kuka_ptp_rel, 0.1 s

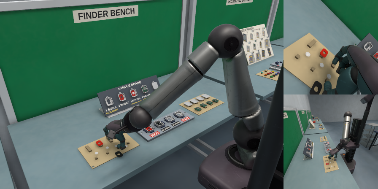R joints -44 23 13 111 -77 38 107, 422 353 37, 16 1 -99, 98 15 16, 28, tips 15 17 109, 16 77 110, 6 44 73, -10 40 66, -21 39 59. Torso joints 525. Base. Camera -222 682 625, 72 -53 -46, -60 -80 -1

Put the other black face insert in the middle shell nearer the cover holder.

PTP_REL {A1 1.39, A2 -0.61, A3 0.22, A4 0.66, A5 -0.37, A6 -3.63, A7 -3.58}
GRIP(25.3)
